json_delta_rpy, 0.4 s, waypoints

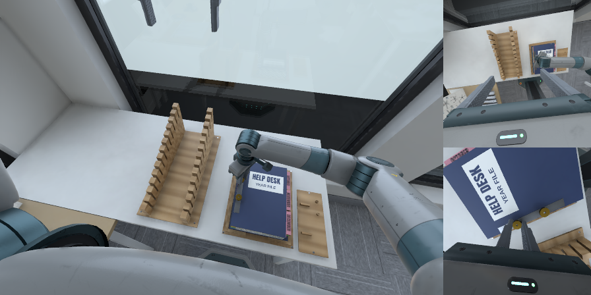R 490 1 83, -1 -1 -100, -83 56 0, 24. L 538 183 657, 0 0 -100, 0 -100 0, 128. Base. Head 12 54. Camera 127 15 818, 57 12 -82, 20 -98 0

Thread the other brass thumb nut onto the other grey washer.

{"right": {"position": {"x": 0.7, "y": 0.7, "z": -2.0}, "rotation": {"roll": 0.2, "pitch": -0.3, "yaw": -55.3}, "grip": 0.00}, "left": {"position": {"x": 0.4, "y": 0.4, "z": -0.3}, "rotation": {"roll": 0.1, "pitch": -0.1, "yaw": 0.0}}, "base": {"forward": 0.2, "left": -0.1, "turn_left": 0.0}}
